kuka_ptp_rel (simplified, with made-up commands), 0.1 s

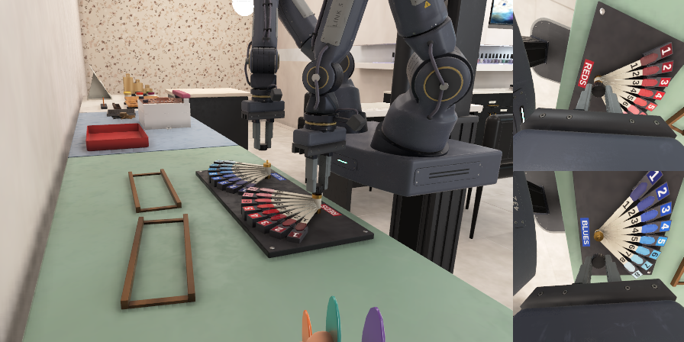R joints 15 27 27 139 -61 38 -29, 289 -170 100, 0 -1 -100, 100 9 0, 24. L joints -32 36 -19 138 -32 16 152, 288 135 74, 0 0 -100, 96 27 0, 24. Torso joints 533. Base. Camera 701 833 330, -35 -90 -27, -93 36 1

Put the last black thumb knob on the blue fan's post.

R: PTP_REL {A1 -2.21, A2 2.26, A3 -0.43, A4 -0.61, A5 -1.71, A6 0.01, A7 2.20}
R: GRIP(0.5)
L: GRIP(0.0)
